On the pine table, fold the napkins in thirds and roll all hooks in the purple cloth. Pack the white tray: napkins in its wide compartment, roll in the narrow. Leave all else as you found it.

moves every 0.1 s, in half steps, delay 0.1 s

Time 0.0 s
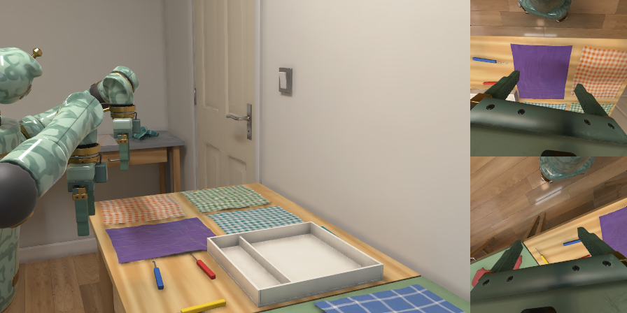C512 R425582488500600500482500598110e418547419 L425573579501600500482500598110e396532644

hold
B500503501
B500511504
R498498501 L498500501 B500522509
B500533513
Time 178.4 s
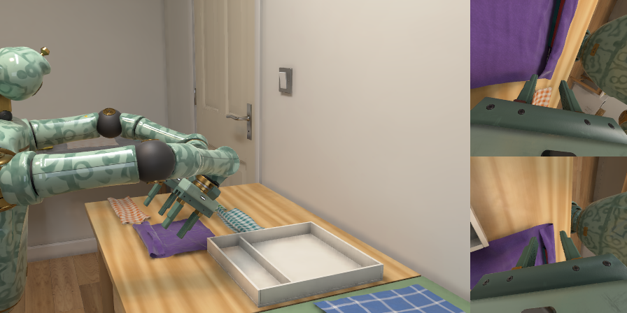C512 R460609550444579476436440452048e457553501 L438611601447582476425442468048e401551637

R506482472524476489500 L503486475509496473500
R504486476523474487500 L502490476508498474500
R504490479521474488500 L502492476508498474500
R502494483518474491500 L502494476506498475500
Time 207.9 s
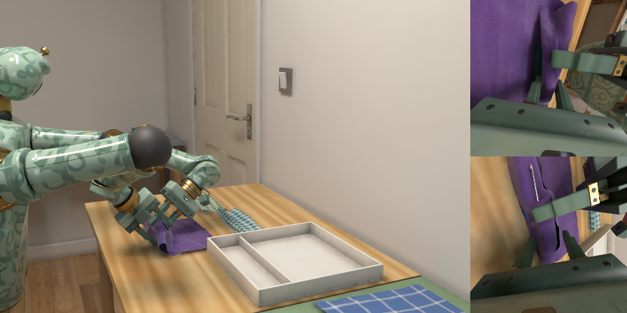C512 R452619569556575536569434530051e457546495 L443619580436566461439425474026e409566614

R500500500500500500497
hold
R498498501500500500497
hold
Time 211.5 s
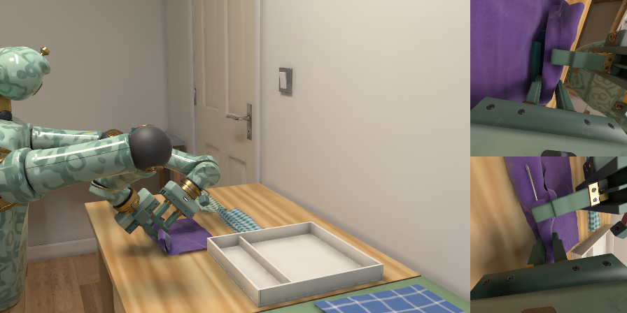C512 R452619569556575536569434530014e457546496 L443618579436566462439425473038e409566614

L498494501
L501488502
L505484504500500497500
L511480507502500493500
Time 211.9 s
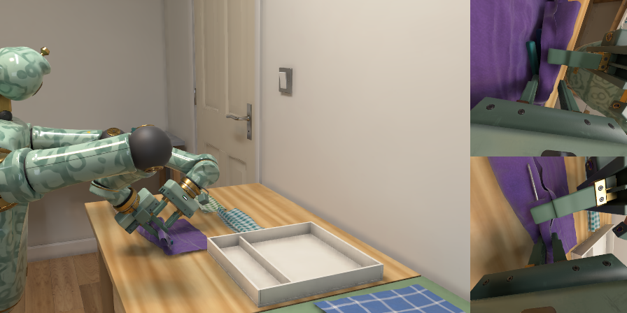C512 R452619569556575536569434530014e457545496 L443617580436566461439425474038e409564615

L513476510504500492500
L513476510504500492500
L510482513504500492504
L500486526504500492500
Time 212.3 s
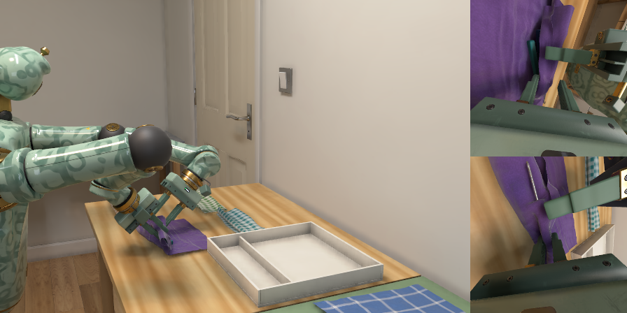C512 R452619569556575536569434530014e457546496 L445612582440571463435430472038e409560616

L487488543504500489507
L476488564505500486500
L468490580506500485507
R498498501498500504500 L465490588506500485500
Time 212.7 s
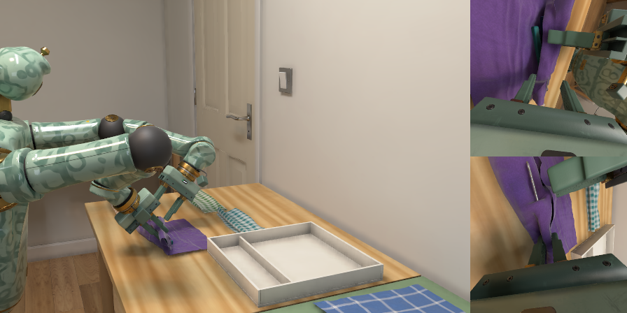C512 R452619569556575536569434530014e457546496 L442610592446577466429437469057e403554634

R501498502498500507500 L465492588508500484503
R503500500494500512500 L471492573508500484500
R503500500493500518500 L476494554508500484500
R506500501492502522500 L484496532508500484500
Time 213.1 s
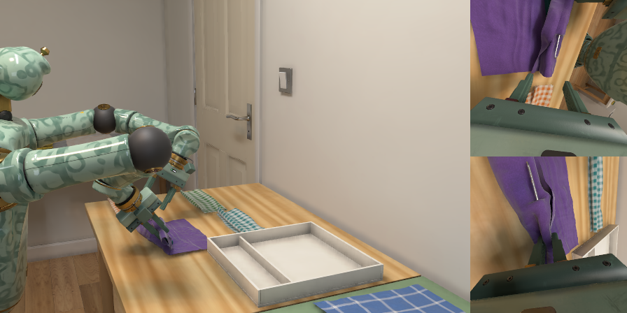C512 R452619569551579534573440532014e457546493 L436609609456585470422447466060e392549650

R507500502488500524500 L491496517507500482500
R507500502487500525500 L495496509508500481500
R507498502488500527500 L496496508508500481500
R505498504490500526500 L495496506508500481500
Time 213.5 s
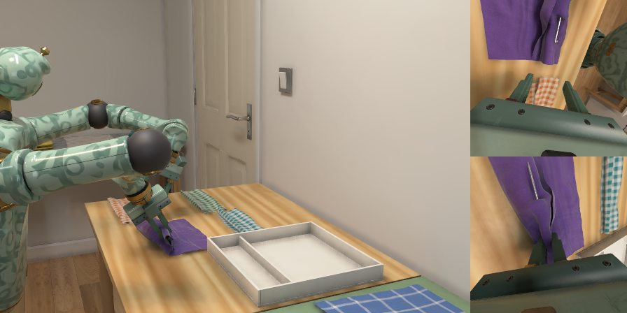C512 R454619570535590526583457536014e457546491 L434608613468591475416461463060e386547656

R505500504490500523500 L495496506508500481500
R504500502492500522500 L495496506510500480500
R504500502493500521500 L496496505510500480500
R504500502492500519500 L495496504508500478500
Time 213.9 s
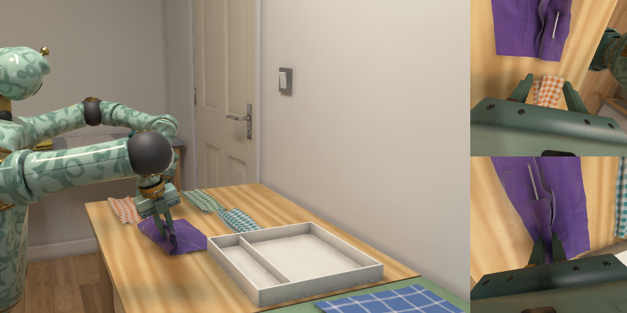C512 R455619570519596520589475538014e457548491 L433608614482597481411476461060e380546660

R503502500492500519500 L495498504508500478500
R503504500492500519500 L495498504510500477500
R503504500492500519500 L497498502510500477500e477488513
R504502502491500517500 L496498501510500477500
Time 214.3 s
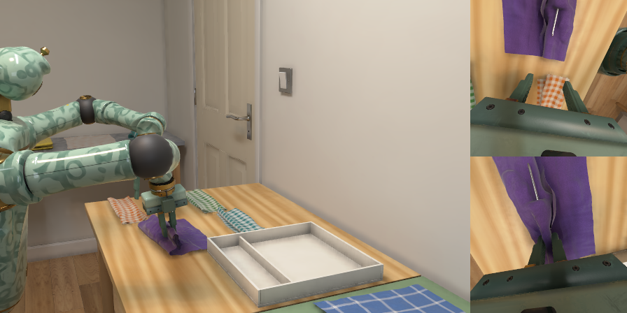C512 R456620571504599514591490539014e458550493 L433607615498599488408494460060e375544664

R504502502491500517500 L496498501510500477500
R504504502493500518500 L496498501512500476500
R503504500493500518500 L494498499510500477500
L496498498506500485500
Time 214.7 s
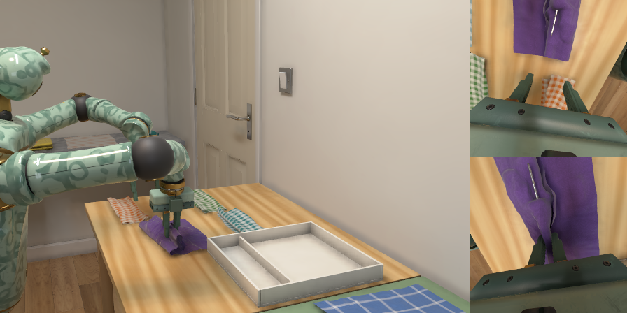C512 R457621571491599509592505540014e458552497 L432607616516599496409513460060e370543666

hold
R499500498500500500500
hold
R500498500
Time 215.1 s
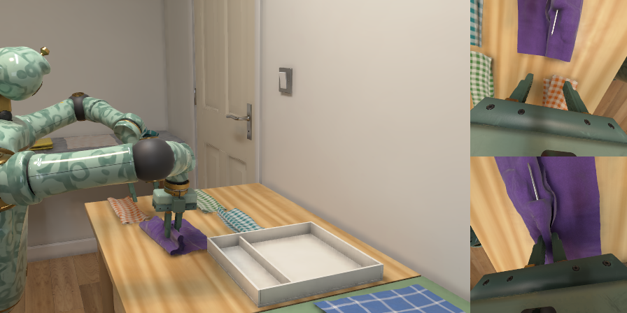C512 R457621571488599507591508540014e458552497 L432607615520598498410518461060e370543666

R500498500
hold
hold
hold
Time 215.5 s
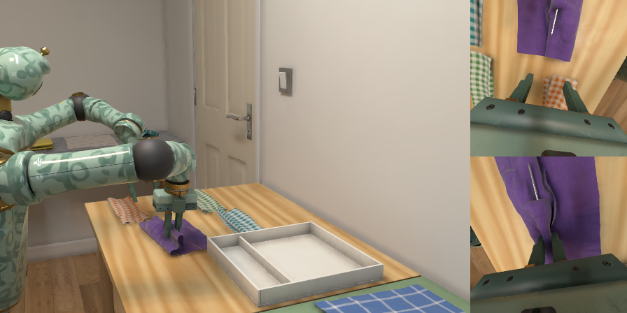C512 R457621571488599507591508540014e458552497 L432607615520598498410517461060e370543666

R500500500495500509500
R502502499490500520500
R500504500488500524500
R499504498488500524500
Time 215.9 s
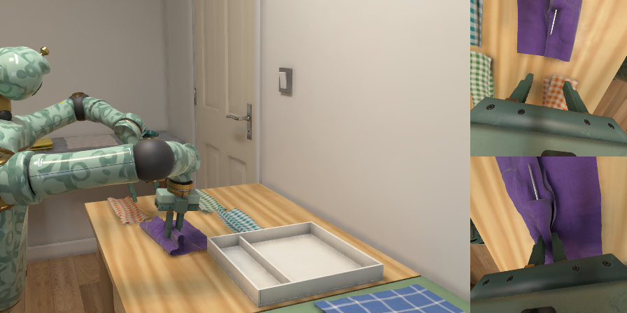C512 R457621571479598503590518539014e457553501 L432607615520598498410517461060e370543666

R499504498488500524500
R500506500490500526500
R500506500490500526500
R500506500490500523500
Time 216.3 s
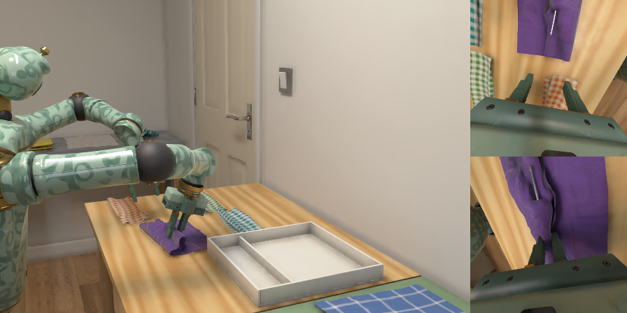C512 R458622571461592495585538537014e456556509 L432607615520598498410517461060e370543666

R497504500493500513500
hold
R499502498
R499502498500500500500
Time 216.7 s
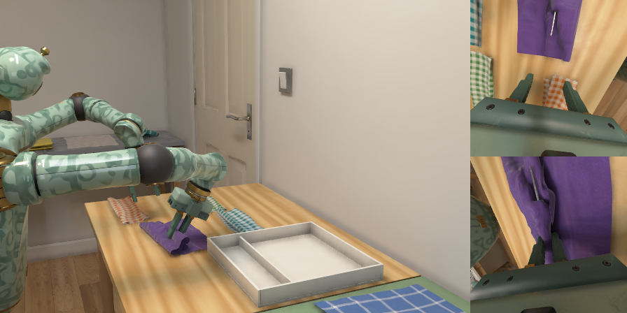C512 R458622571453588492581547535014e455558512 L432607615520598498410517461060e370543666

hold
hold
hold
hold
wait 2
